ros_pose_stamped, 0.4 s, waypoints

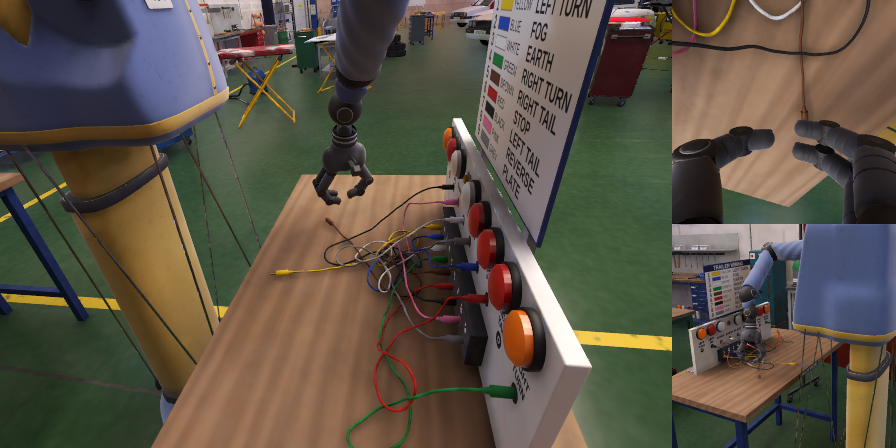R 481 57 84, -9 21 -97, -90 -44 -1, 21, tips 0 -23 158, 15 21 160, -15 21 160. Base. Camera 624 -799 538, -16 83 -53, 99 16 -6
pose: {position: {x: 0.4809, y: 0.0568, z: 0.0836}, orientation: {x: -0.842, y: 0.527, z: 0.095, w: 0.063}}
gripper: {position: 0.0214}
thumb: {thumb_x: 0.0000, thumb_y: -0.0226, thumb_z: 0.1583}
index: {index_x: 0.0152, index_y: 0.0213, index_z: 0.1601}
middle: {middle_x: -0.0152, middle_y: 0.0213, middle_z: 0.1601}
base: {forward: 0.0000, left: 0.0000, turn_left: 0.000}

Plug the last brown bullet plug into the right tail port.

pose: {position: {x: 0.4301, y: 0.0617, z: 0.0481}, orientation: {x: -0.914, y: 0.390, z: 0.100, w: 0.046}}
thumb: {thumb_x: 0.0000, thumb_y: -0.0225, thumb_z: 0.1583}
index: {index_x: 0.0152, index_y: 0.0210, index_z: 0.1600}
middle: {middle_x: -0.0152, middle_y: 0.0218, middle_z: 0.1603}
